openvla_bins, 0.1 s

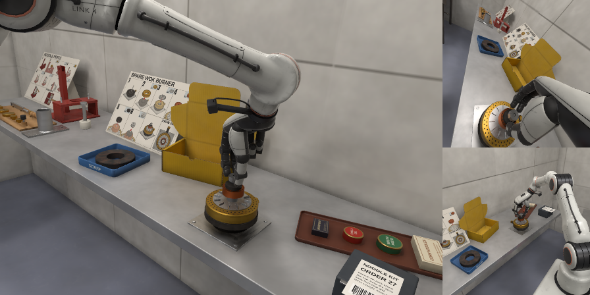R 35 66 783, -5 93 36, -23 -36 90, 37, tips 21 38 176, 34 96 178, 9 96 178, -14 57 93, -31 56 85. Camera 1285, 7 -93 -36

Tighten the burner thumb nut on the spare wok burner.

128 128 129 130 106 120 69 128 128 128 128 128 128 128 128 128 128 128 128 128 128 128
